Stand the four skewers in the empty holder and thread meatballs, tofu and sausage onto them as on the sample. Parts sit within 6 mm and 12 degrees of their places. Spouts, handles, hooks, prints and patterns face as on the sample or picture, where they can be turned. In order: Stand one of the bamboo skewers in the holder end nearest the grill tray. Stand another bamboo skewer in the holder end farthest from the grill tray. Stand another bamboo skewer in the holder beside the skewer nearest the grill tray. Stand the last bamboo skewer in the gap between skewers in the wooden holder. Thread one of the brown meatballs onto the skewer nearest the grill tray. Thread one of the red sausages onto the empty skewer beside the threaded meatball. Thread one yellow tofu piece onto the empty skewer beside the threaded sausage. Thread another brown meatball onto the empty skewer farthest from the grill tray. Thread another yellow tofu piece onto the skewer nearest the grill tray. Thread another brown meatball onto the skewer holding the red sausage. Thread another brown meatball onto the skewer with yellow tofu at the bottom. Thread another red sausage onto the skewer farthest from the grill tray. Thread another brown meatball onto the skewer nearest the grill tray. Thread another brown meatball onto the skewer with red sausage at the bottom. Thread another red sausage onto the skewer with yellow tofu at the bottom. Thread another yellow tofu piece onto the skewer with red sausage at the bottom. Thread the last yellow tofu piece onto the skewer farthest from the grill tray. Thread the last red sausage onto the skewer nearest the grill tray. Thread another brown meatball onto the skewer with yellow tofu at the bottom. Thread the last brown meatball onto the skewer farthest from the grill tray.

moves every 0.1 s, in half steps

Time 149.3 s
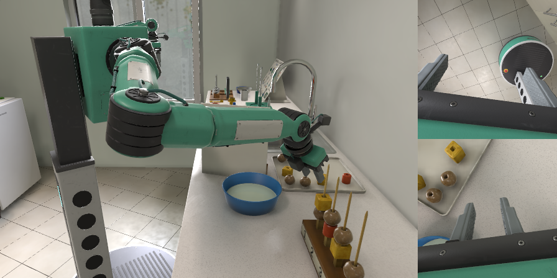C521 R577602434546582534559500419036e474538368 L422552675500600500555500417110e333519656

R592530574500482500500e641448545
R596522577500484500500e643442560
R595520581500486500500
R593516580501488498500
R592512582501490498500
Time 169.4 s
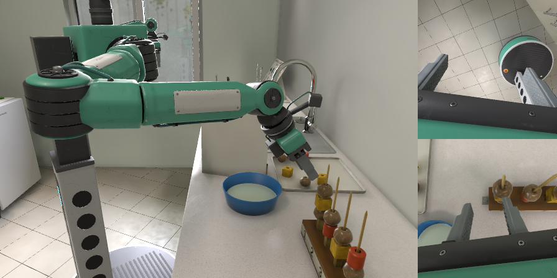C521 R558582403556582510517500402043e441529364 L422552675500600500555500417110e333518656

R492558585500436500500e523498498
R511568592502438501500e554508498
R524566597502444501500e582508501
R535560596500454500500e602506506
R541554598500462500500e614504514
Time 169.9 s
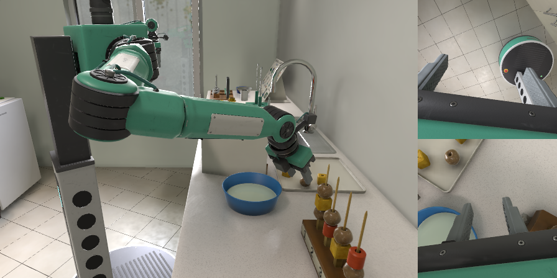C521 R563598426545582535560500420043e458530364 L422552675500600500555500417110e333518656

R546544601500470500500e617496518
R546540601500476500500e621490528
R545534603500480500500e622488538
R544528600500484500500e618486546
R539524589500486500500
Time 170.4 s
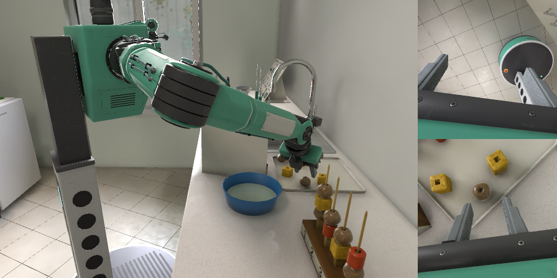C521 R577609456535583544577501437043e490528373 L422552675500600500555500417110e333518656

R529518570500490500500
R517508538501494498500
R503500511
hold
hold
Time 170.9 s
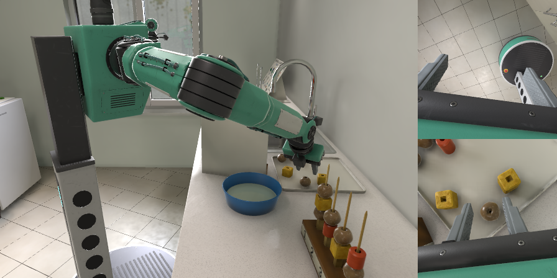C521 R580611463534582545580500440043e501526378 L422552675500600500555500417110e333518656

R499526498500500500497
R501550498500500500496
R498552499
R498538499500500500497
R497522497
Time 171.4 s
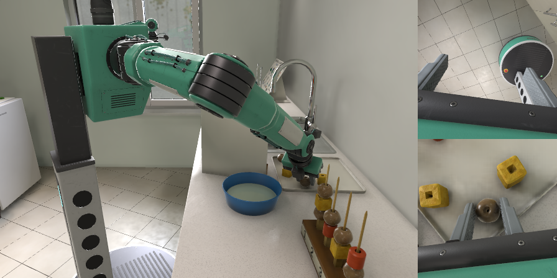C521 R580622463534582545580500440036e506526381 L422552675500600500555500417110e333518656

R498506499500500500497
hold
R498498499500500500497
hold
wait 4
R499496498
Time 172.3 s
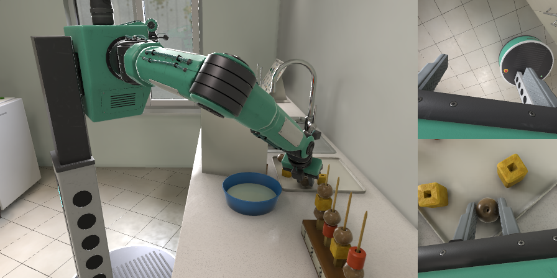C521 R580622463534583545580500440030e506526382 L422552675500600500555500417110e333518656

R499488498500498500500
R498462499
R499436498
R491410485500506500500
R485394469500514500500
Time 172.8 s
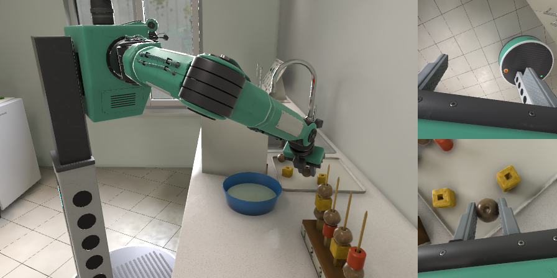C521 R580613462533583545580501440030e499526377 L422552675500600500555500417110e333518656

R475398444501524498500
R467410421501532498500
R462424407502536501500e394516462
R462428401502538501500e396518471
R461432399500540500500e398514477
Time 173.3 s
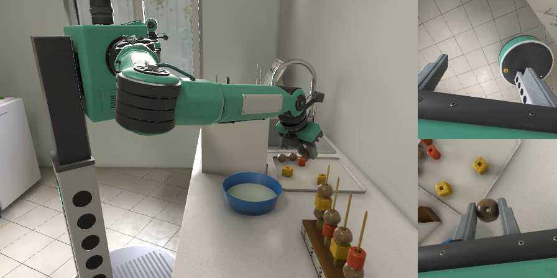C521 R571587441546582534559501419030e472529367 L422552675500600500555500417110e333518656

R459438396499540502500e399512482
R458442392500542500500e404508489
R459448390500542500500e412506496
R464452387500540500500e423504501
R471458383500538500500e431502503
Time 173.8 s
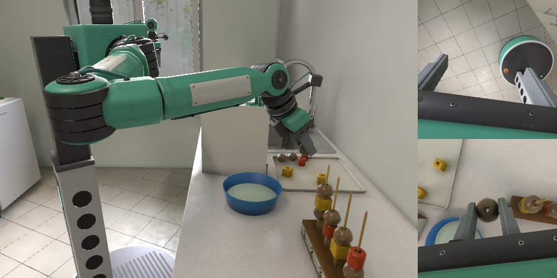C521 R561572412555582515525501403030e446532364 L422552675500600500555500417110e333518656

R481470377500534500500e443502504
R489478375500530500500e456500503
R494488389499524502500e475496502
R498492413498520501500e487496501
R501496451
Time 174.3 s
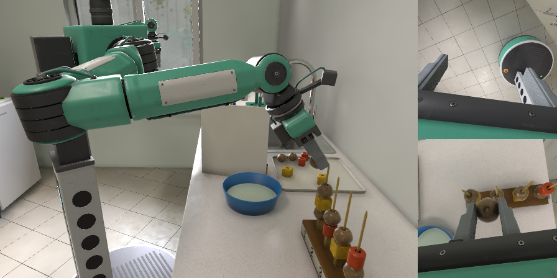C521 R558566383556583500499501400030e436531365 L422552675500600500555500417110e333518656

hold
hold
hold
hold
hold
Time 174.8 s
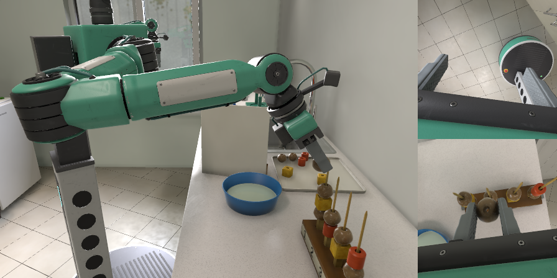C521 R558566381556583499498500400030e436531365 L422552675500600500555500417110e333518656

R517498498
R534498497500502500500
R544500497
R542504499500502500500
R525510498
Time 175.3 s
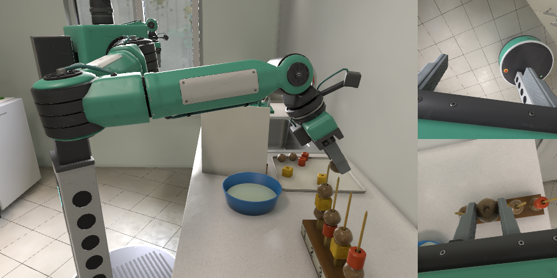C521 R568567381556583498497500400030e444530364 L422552675500600500555500417110e333518656

R504514499
R496516499e494514500
R496518499501500498500e496514501
R499522498
R498522499
